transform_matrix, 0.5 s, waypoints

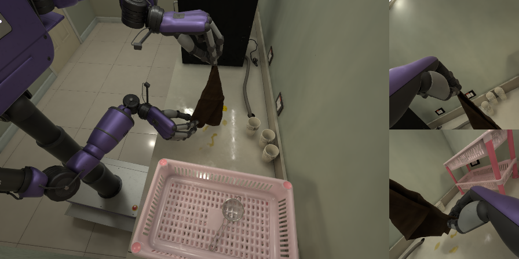R 689 258 193, 78 49 -39, 53 -85 0, 6, tips 27 63 218, 37 92 219, 7 99 219, -22 98 213, -49 101 191. L 755 349 535, 54 10 -84, -83 -14 -54, 0, tips 24 -74 217, 42 -85 219, 10 -91 219, -18 -75 98, -39 -73 89. Camera 837 -336 1031, -13 54 -83, 98 21 -1
right matrix: 0.335 0.531 0.779 0.689 0.209 -0.848 0.488 0.258 0.919 -0.001 -0.395 0.193; gripper: 0.006; thumb: 0.027 0.063 0.218; index: 0.037 0.092 0.219; middle: 0.007 0.099 0.219; ring: -0.022 0.098 0.213; little: -0.049 0.101 0.191
left matrix: 0.173 -0.827 0.535 0.755 -0.985 -0.143 0.096 0.349 -0.003 -0.544 -0.839 0.535; gripper: 0.000; thumb: 0.024 -0.074 0.217; index: 0.042 -0.085 0.219; middle: 0.010 -0.091 0.219; ring: -0.018 -0.075 0.098; little: -0.039 -0.073 0.089

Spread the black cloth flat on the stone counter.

right gripper: 0.000; thumb: 0.026 0.069 0.218; index: 0.037 0.088 0.219; middle: 0.007 0.090 0.219; ring: -0.022 0.088 0.213; little: -0.048 0.091 0.191
left matrix: 0.173 -0.826 0.536 0.755 -0.985 -0.143 0.097 0.349 -0.003 -0.544 -0.839 0.535; thumb: 0.030 -0.108 0.204; index: 0.037 -0.071 0.213; middle: 0.009 -0.075 0.211; little: -0.038 -0.073 0.089
